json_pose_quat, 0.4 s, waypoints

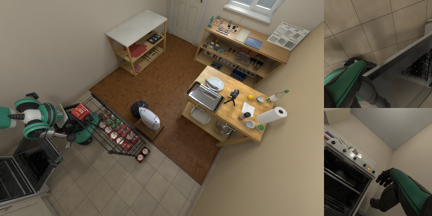R 422 -187 584, 95 18 -26, 25 5 97, 48, tips 15 16 124, 21 78 125, 4 78 125, -12 79 121, -28 80 109. L 372 390 483, 47 -83 -30, 23 -21 95, 96, tips 15 12 123, 22 -111 122, 4 -106 125, -13 -107 122, -29 -100 104. Base. Camera -668 1280 2077, -30 -31 -90, -76 65 2
{"right": {"position": [0.422, -0.187, 0.584], "rotation": [0.388, 0.504, 0.613, 0.469], "gripper": 0.048, "thumb": [0.015, 0.016, 0.124], "index": [0.021, 0.078, 0.125], "middle": [0.004, 0.078, 0.125], "ring": [-0.012, 0.079, 0.121], "little": [-0.028, 0.080, 0.109]}, "left": {"position": [0.372, 0.390, 0.483], "rotation": [0.578, 0.769, 0.243, 0.123], "gripper": 0.096, "thumb": [0.015, 0.012, 0.123], "index": [0.022, -0.111, 0.122], "middle": [0.004, -0.106, 0.125], "ring": [-0.013, -0.107, 0.122], "little": [-0.029, -0.100, 0.104]}, "base": [0.000, 0.000, 0.000]}

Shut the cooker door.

{"right": {"position": [0.422, -0.189, 0.584], "rotation": [0.388, 0.505, 0.612, 0.470], "ring": [-0.012, 0.078, 0.121]}, "left": {"position": [0.425, 0.396, 0.570], "rotation": [0.627, 0.714, 0.286, 0.123], "gripper": 0.091, "thumb": [0.015, 0.013, 0.122], "index": [0.019, -0.080, 0.130], "middle": [0.004, -0.107, 0.125], "ring": [-0.013, -0.106, 0.122], "little": [-0.030, -0.101, 0.103]}}
